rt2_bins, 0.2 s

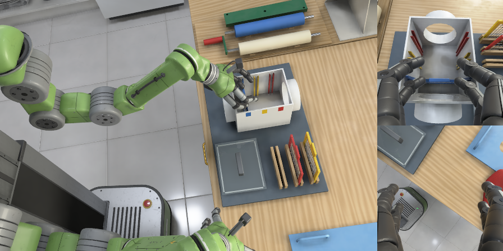R 587 -182 158, 20 28 -94, 68 -73 -7, 126, tips 18 -74 147, 18 74 147, -18 74 147, -18 -74 147. L 648 246 141, 64 8 -76, 12 -99 0, 50, tips 18 33 146, 18 -33 147, -18 -33 147, -18 33 147. Base. Camera 622 -341 1064, -14 46 -88, 99 1 -16

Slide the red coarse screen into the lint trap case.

0 128 128 128 128 128 128 0 128 128 128 128 128 128 128 128 128 128 128 128 128 127 140 128 128 128 154 128 128 128 128 128 128 128 128 128 128 128 128 128 128 128
